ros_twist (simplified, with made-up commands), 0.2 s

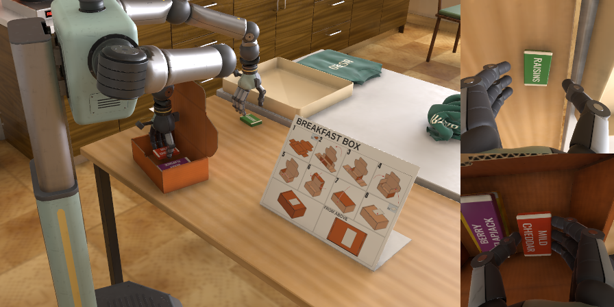R 266 190 54, -1 4 -100, -17 98 5, 45, tips 0 -34 145, 23 29 147, 0 29 147, -23 29 147. L 669 367 70, 4 0 -100, 97 23 4, 80, tips 0 50 145, 23 -48 147, 0 -48 147, -23 -48 147. Base. Camera -129 -1431 1011, 32 80 -51, 93 -37 0

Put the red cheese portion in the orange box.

right_twist: {linear: {x: -0.001, y: -0.002, z: -0.108}, angular: {x: 0.00, y: 0.00, z: 0.00}}
right_gripper: {position: 0.030}
right_thumb: {thumb_x: 0.000, thumb_y: 0.000, thumb_z: 0.000}
right_index: {index_x: 0.000, index_y: 0.000, index_z: 0.000}
right_middle: {middle_x: 0.000, middle_y: 0.000, middle_z: 0.000}
right_ring: {ring_x: 0.000, ring_y: 0.000, ring_z: 0.000}
left_twist: {linear: {x: -0.002, y: -0.001, z: 0.000}, angular: {x: 0.00, y: 0.00, z: 0.00}}
left_gripper: {position: 0.081}
left_thumb: {thumb_x: 0.000, thumb_y: 0.000, thumb_z: 0.000}
left_index: {index_x: 0.000, index_y: 0.000, index_z: 0.000}
left_middle: {middle_x: 0.000, middle_y: 0.000, middle_z: 0.000}
left_ring: {ring_x: 0.000, ring_y: 0.000, ring_z: 0.000}
cmd_vel: {linear: {x: 0.000, y: 0.000}, angular: {z: 0.00}}
